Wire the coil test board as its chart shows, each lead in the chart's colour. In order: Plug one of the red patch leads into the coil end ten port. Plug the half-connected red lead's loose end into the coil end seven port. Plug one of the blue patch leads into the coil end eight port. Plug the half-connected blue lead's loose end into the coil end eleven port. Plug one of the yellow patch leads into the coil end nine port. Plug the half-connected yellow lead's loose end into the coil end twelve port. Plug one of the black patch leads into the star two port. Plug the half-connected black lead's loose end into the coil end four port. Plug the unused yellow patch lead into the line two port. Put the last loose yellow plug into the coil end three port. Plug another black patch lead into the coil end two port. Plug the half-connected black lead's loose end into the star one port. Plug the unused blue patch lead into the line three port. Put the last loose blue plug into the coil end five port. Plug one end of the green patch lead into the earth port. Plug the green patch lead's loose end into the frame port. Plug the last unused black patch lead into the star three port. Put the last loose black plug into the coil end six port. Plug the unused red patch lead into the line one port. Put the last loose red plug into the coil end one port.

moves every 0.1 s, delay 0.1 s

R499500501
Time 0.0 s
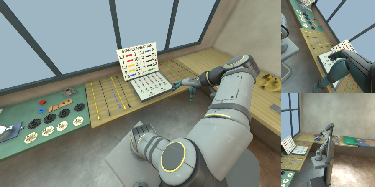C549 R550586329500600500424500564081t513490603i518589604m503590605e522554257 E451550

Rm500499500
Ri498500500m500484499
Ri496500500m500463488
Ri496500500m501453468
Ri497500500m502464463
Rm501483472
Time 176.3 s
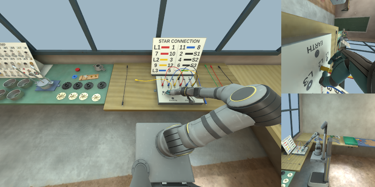C556 R556651359490572569401500486016t514520590i514558591m505538557e576555284 E500557

R488485490495509500500m500499504
R477487495491515501500
R467491501488521502500
R459494507485526504500m500500501
R455497512484529506500
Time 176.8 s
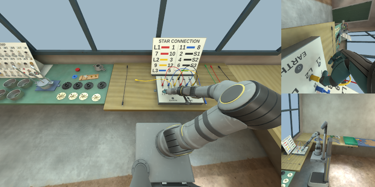C556 R548645356502579561400499506014t514521590i514558591m505537562e562547281 E500557

R454499518484530508500e478495503
R455500524485530510500
R457501530487529513500
R460500535489529514500
R463500537489528516500
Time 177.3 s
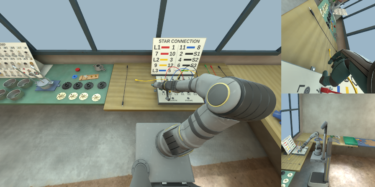C556 R529646364513592537413492549014t514521590i514558591m505537562e553545283 E500557

R467500538488528516500
R471500537488527517500
R474500536489527516500
R476500534490527517500
R478501533491528517500
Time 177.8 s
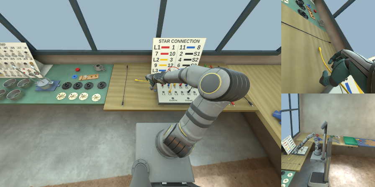C556 R514646379501599515444488582014t514521590i514558591m505537562e556551297 E500557

R480502531491528517500
R482503530492528518500
R483504528493528518500
R485506527495529518500
R486507526496529518500
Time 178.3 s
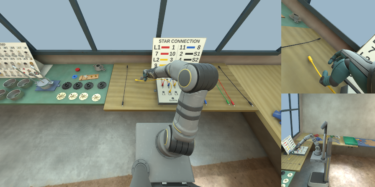C556 R505648391478597506487491599014t514521590i514558591m505537562e543554306 E500557

R487508525497529517500
R490509523497528515500
R492509520498525513500
R495507514499519509500
R497505509500513506500
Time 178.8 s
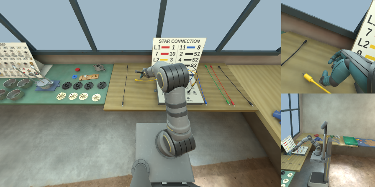C556 R499651401460591514529499596014t514521590i514558591m505537562e527559311 E500557

R499502505500507503500
R500501502
hold
hold
hold
hold
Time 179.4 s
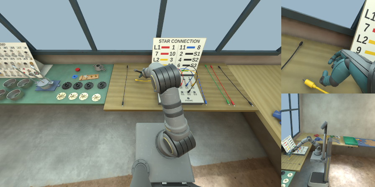C556 R498652403458589517537500593014t514521590i514558591m505537562e521561311 E500557

hold
R502500499
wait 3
R498502497500501501500t500498500i500502500
R494504492
R489508485501502502500
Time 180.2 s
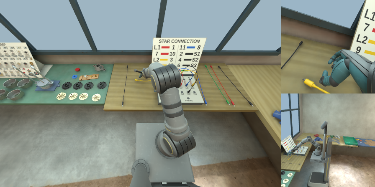C556 R498653403458589517538500593015t514520590i514558591m505537562e521561311 E500557

R485511480501503503500
R485513481502504503500
R487514485501503503500
R491513492
R495511496
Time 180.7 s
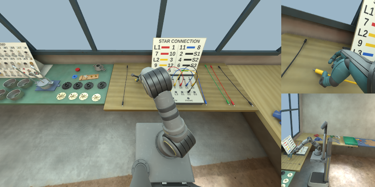C556 R492657396455587521541500591017t514519590i514560591m505537562e513562307 E500557

hold
hold
hold
R498507506499500498500t500502500i500497500
R496513511499500497500t500504500i500495500
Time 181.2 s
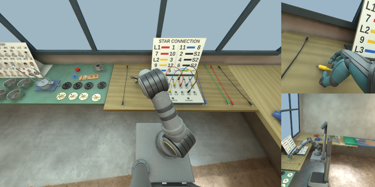C556 R491660395455587521542500591017t514519590i514560591m505537562e511563307 E500557

R496515510499500497500
R499511506t501504500i501495500
Ri501495500
Ri501495500
Rt500502500i500495500
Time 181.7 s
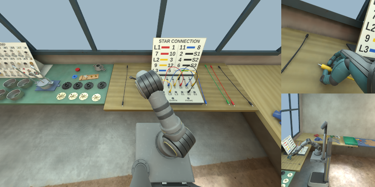C556 R490665398457588520542500591008t515524590i515553592m505537562e508568310 E500557

Rt500503500i500495500
Rt500503500i500495500
Rt500503500i501495500
Rt500500499i500499499
R500500500t500504498i501495497m500500498
